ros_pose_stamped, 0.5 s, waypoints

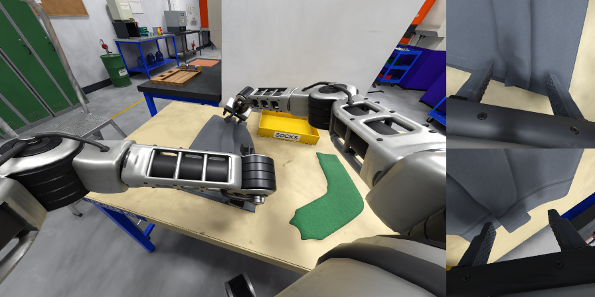R 714 -351 48, 65 -7 -76, 57 69 43, 74. L 328 -161 43, 43 -6 -90, -62 -75 -25, 73. Base. Head -24 41. Camera 117 -34 429, 69 -31 -66, -41 -91 0
right_pose: {position: {x: 0.7139, y: -0.3506, z: 0.0479}, orientation: {x: 0.376, y: 0.858, z: 0.107, w: 0.333}}
right_gripper: {position: 0.0736}
left_pose: {position: {x: 0.3279, y: -0.1611, z: 0.0434}, orientation: {x: -0.908, y: 0.353, z: -0.219, w: 0.051}}
left_gripper: {position: 0.0728}
base: {forward: 0.0000, left: 0.0000, turn_left: 0.000}
head: {pan: -0.420, tilt: 0.722}

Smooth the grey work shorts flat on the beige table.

right_pose: {position: {x: 0.7122, y: -0.3521, z: 0.0521}, orientation: {x: 0.370, y: 0.867, z: 0.081, w: 0.325}}
right_gripper: {position: 0.0846}
left_pose: {position: {x: 0.3255, y: -0.1636, z: 0.0457}, orientation: {x: -0.911, y: 0.351, z: -0.213, w: 0.036}}
left_gripper: {position: 0.0848}
base: {forward: 0.0001, left: 0.0000, turn_left: 0.000}
